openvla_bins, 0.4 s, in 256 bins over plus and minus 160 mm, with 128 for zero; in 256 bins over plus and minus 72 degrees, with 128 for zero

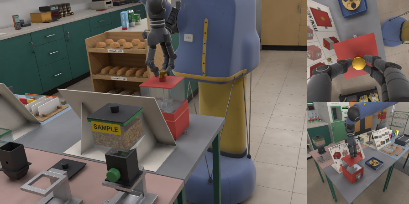R 32 -129 1366, 8 93 36, 71 -31 64, 28, tips 0 -26 175, 15 25 177, -15 25 177. Base. Camera 654, -9 -93 -36

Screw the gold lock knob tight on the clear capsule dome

127 128 129 134 200 156 22 128 128 128 128 128 128 128 128 128 128 128 128
